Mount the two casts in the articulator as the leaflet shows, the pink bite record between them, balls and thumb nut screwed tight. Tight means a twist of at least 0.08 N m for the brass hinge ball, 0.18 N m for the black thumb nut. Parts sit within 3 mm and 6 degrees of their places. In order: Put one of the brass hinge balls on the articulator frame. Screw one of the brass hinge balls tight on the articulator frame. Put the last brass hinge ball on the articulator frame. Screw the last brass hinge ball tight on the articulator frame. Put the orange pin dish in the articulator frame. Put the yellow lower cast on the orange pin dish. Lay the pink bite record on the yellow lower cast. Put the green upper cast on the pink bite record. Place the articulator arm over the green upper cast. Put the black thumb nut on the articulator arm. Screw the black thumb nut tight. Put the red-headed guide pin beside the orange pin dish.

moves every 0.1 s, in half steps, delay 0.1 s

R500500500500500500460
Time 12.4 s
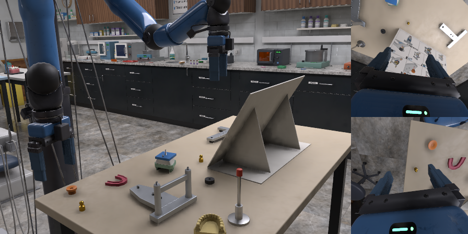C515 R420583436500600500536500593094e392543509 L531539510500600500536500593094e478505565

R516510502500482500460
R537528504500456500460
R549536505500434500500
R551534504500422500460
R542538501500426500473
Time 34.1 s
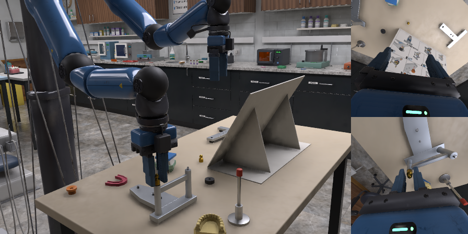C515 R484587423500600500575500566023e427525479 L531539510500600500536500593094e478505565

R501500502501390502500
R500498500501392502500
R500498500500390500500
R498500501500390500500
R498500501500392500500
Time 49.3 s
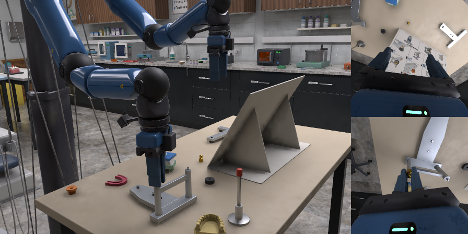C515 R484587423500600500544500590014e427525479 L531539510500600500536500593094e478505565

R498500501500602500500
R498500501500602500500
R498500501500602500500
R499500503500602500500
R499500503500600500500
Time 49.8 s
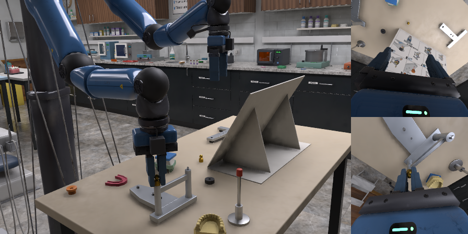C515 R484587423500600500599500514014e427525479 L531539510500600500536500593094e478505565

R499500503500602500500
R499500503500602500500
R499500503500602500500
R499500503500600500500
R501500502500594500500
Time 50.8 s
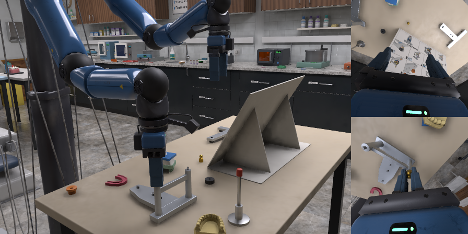C515 R484587423500600500493500400014e427525479 L531539510500600500536500593094e478505565

R498500501500556500500
R500500500500544500500
R501500502500530500500
R500500500500516500500
hold
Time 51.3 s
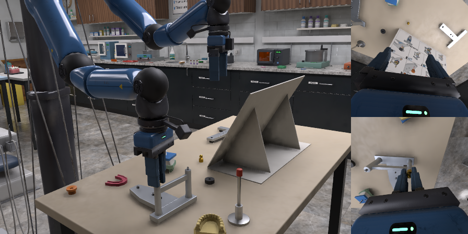C515 R484587423500600500449500414014e427525479 L531539510500600500536500593094e478505565

R500500500500502500500
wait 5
R500502500
hold
hold
R500502500500500500514
R500502500500500500509
hold
hold
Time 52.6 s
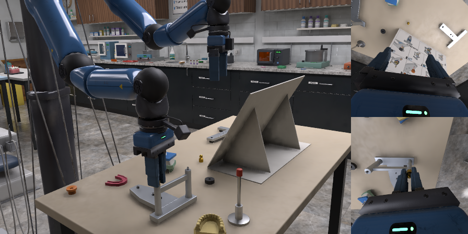C515 R484587423500600500447500415014e427525479 L531539510500600500536500593094e478505565

hold
hold
R500482500
R500450500
R499436503500484500517
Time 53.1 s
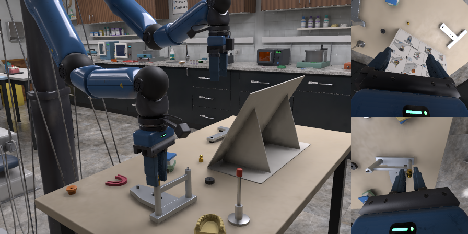C515 R484585423500600500447500415023e427525479 L531539510500600500536500593094e478505565

R497442507500452500500
R497458509501428502500
R499478513501416502500
R500492514500410500500
R498500516500408500500
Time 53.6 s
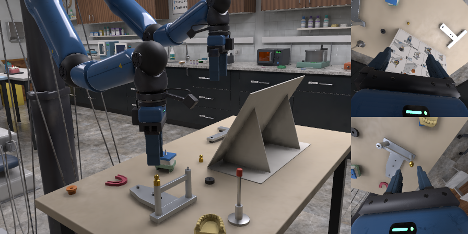C515 R484573425500600500502500400040e427525480 L531539510500600500536500593094e478505565

R498504518500410500500
R500508522500410500500
R499512524500410500500
R499516527501410502500
R501518531501410502500
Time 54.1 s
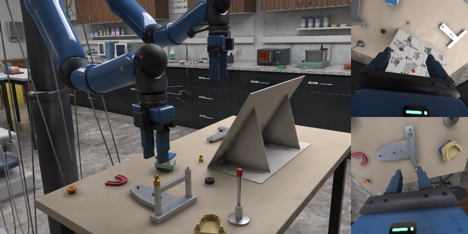C515 R484576431500600500577500437040e425528483 L531539510500600500536500593094e478505565

R502522532500410500500
R502526535500410500500
R502528539500410500500
R501532545500410500500
R502534549500410500500
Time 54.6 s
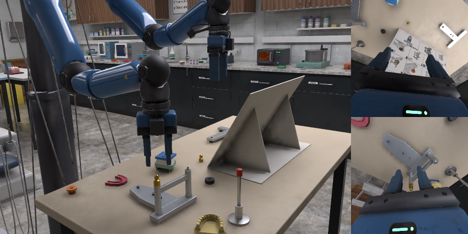C515 R484583441500600500598500518040e423532490 L531539510500600500536500593094e478505565

R501536552500412500500
R502538554501418502500
R503530544500438500500
R500514522500472500500
R501502504502494499500
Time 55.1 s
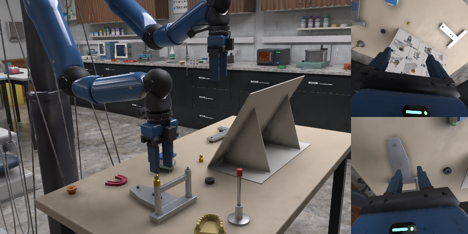C515 R485592453500600499564501577040e419536497 L531539510500600500536500593094e478505565

hold
R499500498500500500500
hold
hold
B499502504
B497508517
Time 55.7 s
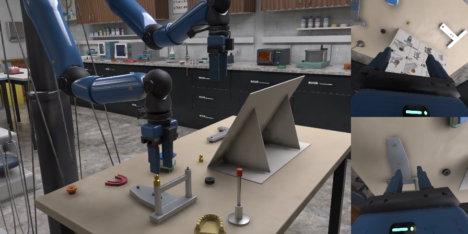C515 R485592453500600500563500578040e419536497 L531539510500600500536500593094e478505565

B494516534
B491522548
B489527558
B489529563
B489529561
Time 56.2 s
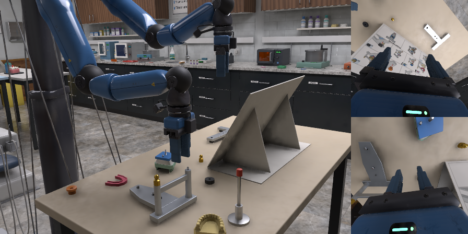C515 R501592477500600500552500586040e429536512 L538539540500600501523499597094e479505587

B490524553
B492518541
B496510525
hold
hold
